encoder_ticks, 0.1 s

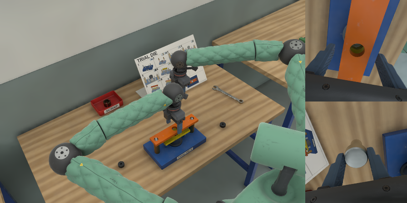R joints 115 31 -108 97 110 -83 -38, 791 -64 162, 1 0 -100, -98 -18 -1, 39. L joints 102 40 -88 122 -77 93 3, 606 70 147, 0 0 -100, -98 -17 0, 74. Torso joints 500. Base. Camera -199 480 1147, 68 -27 -68, -42 -91 -7
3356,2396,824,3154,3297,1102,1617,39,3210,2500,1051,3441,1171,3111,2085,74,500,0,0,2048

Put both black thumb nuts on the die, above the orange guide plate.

3376,2392,838,3153,3316,1083,1622,29,3222,2542,1064,3448,1190,3130,2054,48,501,0,0,2048
